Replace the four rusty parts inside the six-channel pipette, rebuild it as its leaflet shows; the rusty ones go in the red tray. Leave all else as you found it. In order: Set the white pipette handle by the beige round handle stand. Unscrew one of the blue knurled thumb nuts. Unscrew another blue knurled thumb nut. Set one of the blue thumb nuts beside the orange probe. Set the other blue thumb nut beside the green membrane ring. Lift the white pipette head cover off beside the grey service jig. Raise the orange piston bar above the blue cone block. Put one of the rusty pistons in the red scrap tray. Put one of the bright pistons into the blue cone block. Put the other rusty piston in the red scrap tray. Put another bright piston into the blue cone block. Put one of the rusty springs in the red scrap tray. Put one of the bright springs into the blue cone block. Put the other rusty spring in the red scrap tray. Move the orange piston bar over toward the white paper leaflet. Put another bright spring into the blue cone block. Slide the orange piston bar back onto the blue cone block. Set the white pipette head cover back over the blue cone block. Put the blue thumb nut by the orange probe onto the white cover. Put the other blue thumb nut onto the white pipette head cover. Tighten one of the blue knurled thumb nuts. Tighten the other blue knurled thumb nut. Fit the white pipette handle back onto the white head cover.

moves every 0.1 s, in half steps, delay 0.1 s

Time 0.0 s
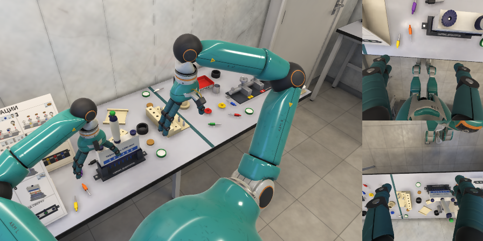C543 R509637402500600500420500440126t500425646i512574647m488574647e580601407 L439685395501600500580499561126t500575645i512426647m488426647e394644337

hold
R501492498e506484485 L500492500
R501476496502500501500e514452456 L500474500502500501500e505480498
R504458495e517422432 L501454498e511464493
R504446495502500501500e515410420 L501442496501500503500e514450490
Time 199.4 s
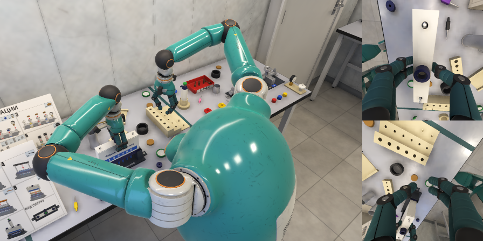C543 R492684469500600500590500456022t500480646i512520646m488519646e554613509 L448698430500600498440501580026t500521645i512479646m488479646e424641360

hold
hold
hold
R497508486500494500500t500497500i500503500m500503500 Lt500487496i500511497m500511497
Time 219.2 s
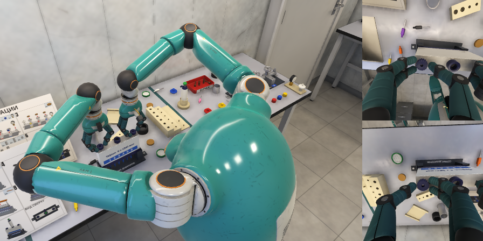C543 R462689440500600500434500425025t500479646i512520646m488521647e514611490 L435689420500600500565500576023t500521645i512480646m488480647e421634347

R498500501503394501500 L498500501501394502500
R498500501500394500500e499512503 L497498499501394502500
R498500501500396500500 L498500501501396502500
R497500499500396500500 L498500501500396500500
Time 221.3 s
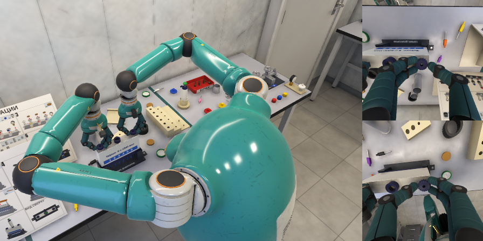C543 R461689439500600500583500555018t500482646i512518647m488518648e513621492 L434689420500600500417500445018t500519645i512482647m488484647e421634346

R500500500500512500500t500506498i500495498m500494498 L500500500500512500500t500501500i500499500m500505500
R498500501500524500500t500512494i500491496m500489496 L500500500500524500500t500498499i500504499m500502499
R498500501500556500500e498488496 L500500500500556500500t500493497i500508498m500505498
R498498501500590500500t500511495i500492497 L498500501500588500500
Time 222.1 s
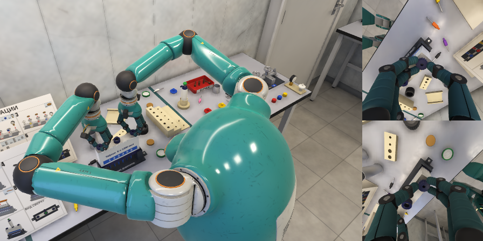C543 R461689440500600500590500457016t500484645i512516646m488517647e514618492 L434689420500600500410500543014t500516645i512483647m488487646e421635346

R501500502500608500500e503486496 L503500501500608500500
R501500502501606502500 L503500501499606498500t500489496
R500498500501606502500 L503500501499606498500i500511496
R502500499498606501500e501488497 L503500501499608498500t500488495
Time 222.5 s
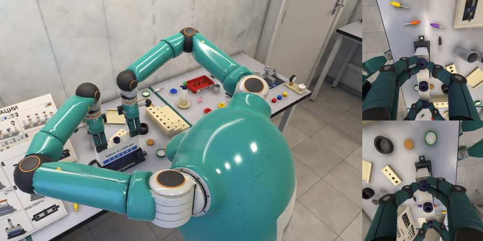C543 R462690440500600500521500402016t500483645i512516646m488517647e514615491 L434689420500600500478500598014t500516645i512484647m488487646e421635347

R500498500498608501500t500512495m500489496 L501500502500608500500m500508497
R500498500500608500500t500513495i500491497m500488496 L503500501500606500500m500509497
R502498499500606500500t500511496i500493498m500489497e499482494 L502500499499606498500t500488495i500512496
R501498497498606501500 L502500499499608498500t500487494m500510496
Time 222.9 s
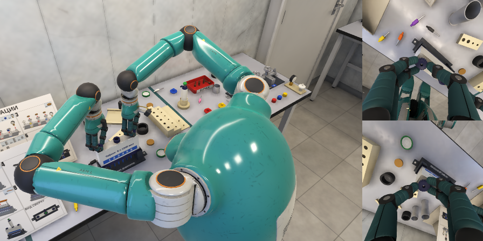C543 R462690440500600500444500417016t500483645i512516646m488516647e514612490 L434689420500600499556501583014t500516645i512484647m488487646e421635347

R501498497498608501500 L502500499500608500500t500486494i500513495m500511496
R501498497500606500500m500490496e498482492 L502500499500606500500
R499500498500606500500 L502500499499606498500
R499498498500608500500 L502500499499606498500
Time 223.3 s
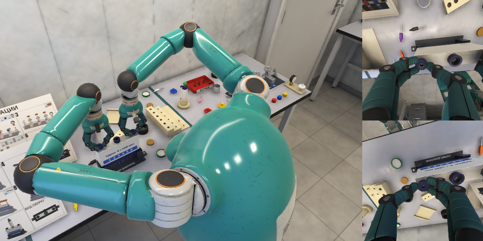C543 R462690439500600500404500473015t500483645i512515646m488516647e514609489 L434689420499600500596501527013t500516644i512484647m488486646e421635347

R499498498498608501500t500513495m500490496e500482491 L502500499499606498500e500494496
R499500498498600501500t500514494i500492497m500488495 L502500499499600498500
R499498498500562500500t500516493i500491497m500487495 L502500499499564498500
Rt500517493
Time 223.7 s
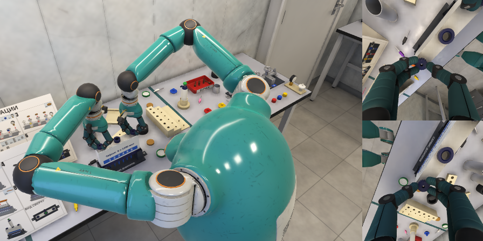C543 R462690439500600500408500539015t500483645i512515646m488516647e514606488 L434689420499600500592500461013t500516644i512484647m488486646e421635346

Rm500486495
hold
Rt500512495i500493497m500490496 Lt500490496i500510496m500509497
Rt500504499i500498499m500496499 Lt500497499i500504499m500503499
R500498500500496500500t500499500i500501500m500501500 L503500501500496500500t500501500i500499500m500499500
R500500500500484500500t500498500i500502500m500502500 L503500501500482500500t500502500i500498500m500498500
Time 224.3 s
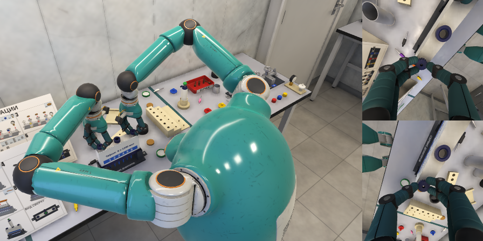C543 R462690439500600500408500539016t500482646i512515646m488517647e514606487 L434689420500600500592500460015t500516645i512483647m488486647e421635346

R500500500500466500500t500497500i500503500m500503500 L501500502502464499500t500503500i500497500m500497500
R501500502500436500500t500497500i500504500m500504500e502506504 L501500502502434499500t500503500i500497500m500497500
R502500504500410500500i500503500 L501500502500408500500
R501500502500398500500i500502500 L499500503498398501500
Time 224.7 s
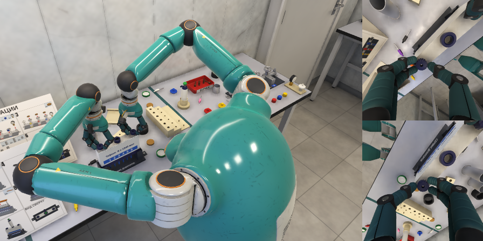C543 R462689439500600500400500504024t500479646i512519647m488520647e514608489 L435689420500600500600500497022t500520645i512479647m488482647e421635346

R499502503500394500500e499516507 L498502501499396503500t500499500m500500499
R499502503502396499500i500501500m500500499 L498500501501394502500t500499500
R498500501502394499500 L498500501501394502500t500501500m500498500
R498500501500394500500e500512504 L498498501501396502500
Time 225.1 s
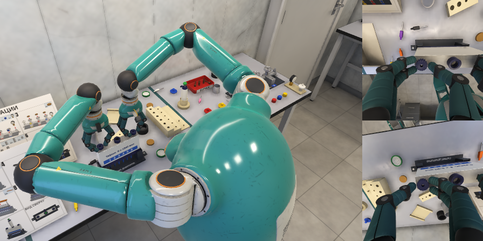C543 R462689440500600500435500424025t500478646i512520647m488521647e514612490 L434689420500600500565500576023t500520645i512479647m488481646e421635347

R498500501500394500500 L498500501501396502500
R498500501500396500500 L498500501500394500500t500501500
R500500500500396500500e499512503 L498500501500394500500t500501501
R498500501500394500500 L500500500501394502500
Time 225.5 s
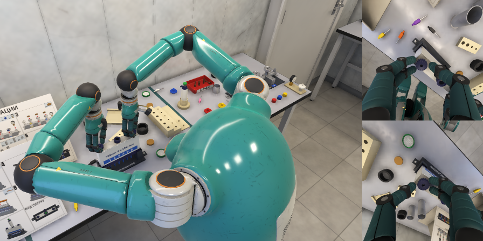C543 R461690440500600500498500400026t500478646i512521647m488521646e514615491 L434689421500600499501501600025t500521645i512479647m488480647e421635347

R497498499502394499500 L499500498501394502500
R499500498502394499500e496510502 L497500499501394502500
R499500498500394500500 L497500499501396502500
R499500498500396500500 L499500498500396500500
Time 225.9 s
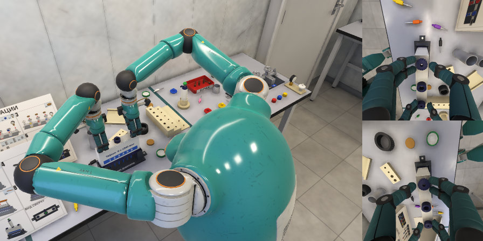C543 R461689440500600500571500429026t500478646i512521647m488521646e514617492 L434689420500600500429500571026t500522646i512479647m488480647e421635347

R499500498500396500500e500506500 L499498498502394499500
R499500498500394500500 L499500498501394502500
R499500498500394500500 L501500497501394502500
R502502499500394500500e499510503 L501502497500394500500
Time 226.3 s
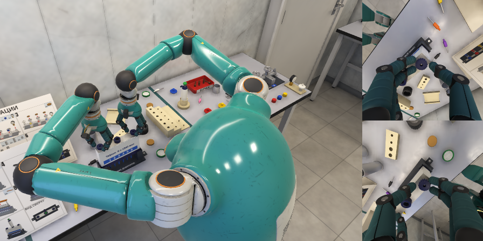C543 R461689439500600500600500501026t500478646i512521647m488521646e513620492 L434689420500600500400500499026t500522646i512479647m488480647e421635346

R502500499500402500500 L499500498500402500500
R499500498500440500500 L500498500500440500500
R499500498500478500500 L500498500500480500500
R500500500
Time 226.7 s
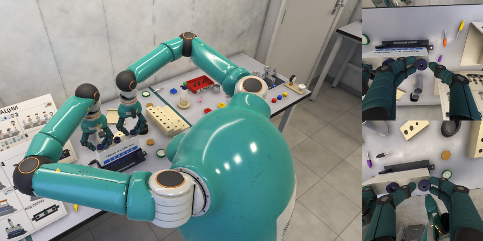C543 R461689439500600500583500555026t500478646i512521647m488521646e513621492 L434689420500600500417500445026t500522646i512479647m488480647e421635346

L500500500500500500500
hold
Rt500505500i500496500m500496500 Lt500495500i500505500m500504500
Rt500506500i500495500 Lt500494500i500506500m500505500
Rt500506500i500495500m500496500 Lt500494500i500506500m500505500
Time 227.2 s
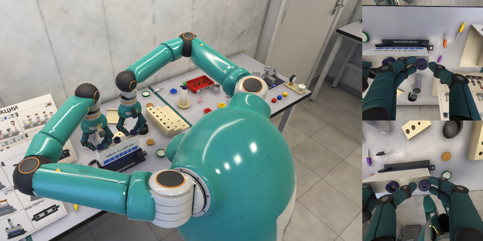C543 R461690439500600500583500555020t500482646i512519647m488519646e513621492 L434689420500600500417500445019t500518646i512481647m488482647e421635346

R500498500500502500500t500506500i500499500m500499500 L500500500500502500500i500502500m500505500
R500500500500504500500t500504498i500497499m500498499 L500500500500504500500t500496498i500504498m500502499
R500500500500510500500t500509496i500492497m500493498 L500502500500510500500t500490496i500509497m500506498
R500500500500524500500t500514493i500487495m500488496 L500502500500524500500t500485493i500513495m500510496
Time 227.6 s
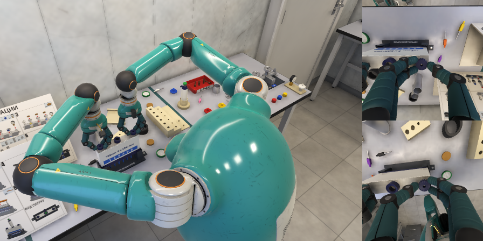C543 R461689439500600500585500552017t500484646i512517647m488518646e513621492 L434689420500600500415500448016t500517646i512483647m488484647e421635346

R500498500500558500500t500516493i500487495m500487496e502490499 L501500502500558500500m500510496
R501498502500590500500 L501500502500588500500t500486494m500510496
R499498503501604502500 L501500502500602500500
R501498502501606502500t500511496i500492498m500492498e502486499 L501500502499606498500t500486494
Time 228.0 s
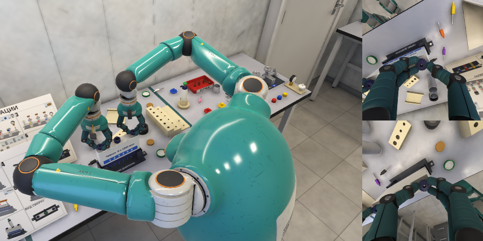C543 R461690439500600500600500496014t500485645i512516646m488517646e513619492 L434689420500600500400500504014t500516645i512484647m488485646e421635346

R500498500498606501500i500491497m500492497 L501500502499608498500
R500498500498608501500 L501500502500608500500e501492502
R498498501500608500500m500491497 L501498502500606500500t500485494i500513496
R500498500500606500500t500513494i500489496m500490496e500484496 L503500501499608498500t500484493i500513495m500511496
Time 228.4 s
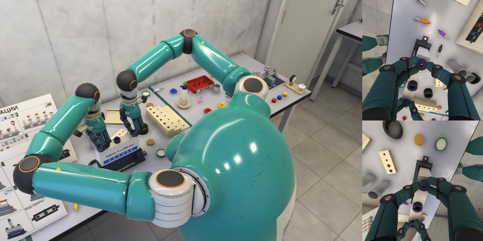C543 R461690440500600500558500418015t500485645i512517647m488517646e514617492 L434689420500600500442500581014t500516645i512484647m488485646e421634346

R500500500500606500500t500515494i500488496m500489496 L503500501499608498500
R500498500498606501500t500515493i500487495m500488496 L503498501500606500500
R500498500498608501500e503484496 L503500501500606500500
R502498499500608500500 L504500500499608498500
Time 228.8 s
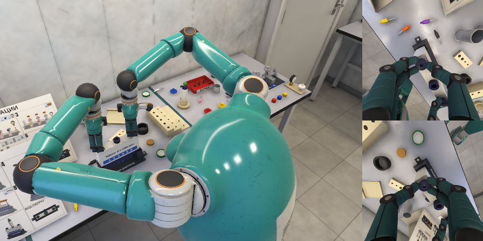C543 R462690440500600500481500402014t500485645i512516646m488517646e514614491 L434689421500600500519500598014t500515645i512484647m488485646e421635347

R501498497500606500500 L504500500499608498500
R501500497500606500500e499486494 L504500500499606498500
R499498498500608500500 L502500499499606498500
R499498498500608500500 L502500499499606498500
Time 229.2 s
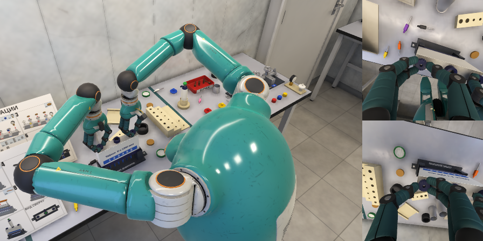C543 R462690440501600500416501446014t500485645i512516646m488516646e514611490 L434689420500600499584500554014t500515645i512484647m488485646e421635347

R499500498498606501500e501482493 L502500499500606500500
R499500498499606503500 L502500499502608499500
R498498496500608500500 L501500497499608498500
R498498496500600500500 L501500497499600498500
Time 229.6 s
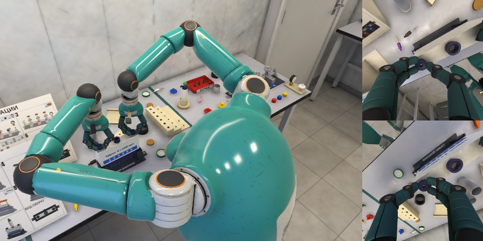C543 R462690439500600500401500514014t500485645i512515646m488516646e514608488 L435689420500600500599500487014t500515645i512484647m488485646e421635346

R499498498500562500500e499486494 L500500500499562498500
hold
R500498500t500513494i500491497m500491496
Rt500512495i500492497m500492497
